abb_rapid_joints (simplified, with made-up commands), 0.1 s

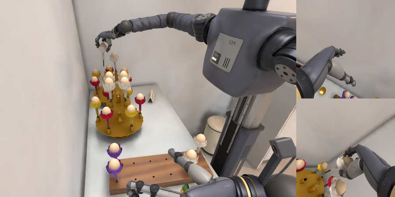R joints 65 88 -71 103 30 -58 65, 539 -600 390, 22 -36 -91, 79 -48 38, 47, tips 15 16 124, 24 78 125, 6 77 125, -10 41 59, -22 40 53. L joints -40 62 24 124 51 -1 90, 479 322 407, 54 -83 -16, -84 -53 -10, 96, tips 15 12 123, 21 -106 124, 4 -106 125, -13 -107 122, -28 -104 102. Torso joints 824. Base. Camera 554 507 691, -24 -81 -53, -96 26 3
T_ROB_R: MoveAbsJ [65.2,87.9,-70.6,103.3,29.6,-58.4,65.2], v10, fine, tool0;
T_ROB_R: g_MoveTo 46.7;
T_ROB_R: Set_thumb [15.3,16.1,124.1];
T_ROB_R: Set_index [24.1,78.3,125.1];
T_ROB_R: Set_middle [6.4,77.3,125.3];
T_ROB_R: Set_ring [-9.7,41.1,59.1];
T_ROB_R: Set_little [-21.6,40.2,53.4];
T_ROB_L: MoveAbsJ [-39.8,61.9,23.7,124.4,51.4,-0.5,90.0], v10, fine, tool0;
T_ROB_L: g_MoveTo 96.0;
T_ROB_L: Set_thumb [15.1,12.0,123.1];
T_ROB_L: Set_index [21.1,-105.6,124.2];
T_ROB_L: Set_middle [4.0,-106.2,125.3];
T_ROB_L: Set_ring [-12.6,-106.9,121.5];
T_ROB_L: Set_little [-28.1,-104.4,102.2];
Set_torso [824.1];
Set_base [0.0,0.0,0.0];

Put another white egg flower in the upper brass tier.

T_ROB_R: MoveAbsJ [63.3,85.7,-71.6,100.3,26.3,-60.0,69.8], v200, fine, tool0;
T_ROB_R: g_MoveTo 31.7;
T_ROB_R: Set_thumb [15.3,20.7,123.7];
T_ROB_R: Set_index [23.4,77.4,124.8];
T_ROB_R: Set_middle [6.3,74.9,124.6];
T_ROB_R: Set_ring [-9.7,41.3,59.5];
T_ROB_R: Set_little [-21.4,40.2,53.3];
T_ROB_L: MoveAbsJ [-40.0,62.0,23.8,124.3,51.5,-0.3,90.0], v10, fine, tool0;
Set_base [-0.1,-0.1,0.0];
